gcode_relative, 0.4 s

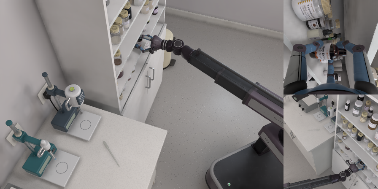R 503 -879 1009, 71 -70 -8, -41 -51 75, 45, tips 0 -31 146, 22 13 145, -30 17 147. Camera 966 213 2139, -23 -52 -82, -91 42 -1

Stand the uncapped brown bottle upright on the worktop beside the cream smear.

G91 G1 X-24.8 Y26.3 Z0.2 A0.0 B0.0 C0.0 S30.1
M100 (thumb) 0.0 -2.2 1.2
M100 (index) 4.3 2.0 1.2
M100 (middle) -3.4 1.2 1.5
